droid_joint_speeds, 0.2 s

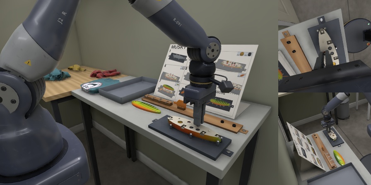R joints 26 44 85 0 51 64, 490 -204 57, 1 0 -100, -100 0 -1, 8. Torso joints 524. Base. Camera 40 -438 332, 62 71 -33, 74 -67 -6

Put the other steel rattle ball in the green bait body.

[0.00, 0.04, 0.00, 0.00, -0.04, 0.00, 0.94, 0.000, 0.000, 0.000, 0.00]
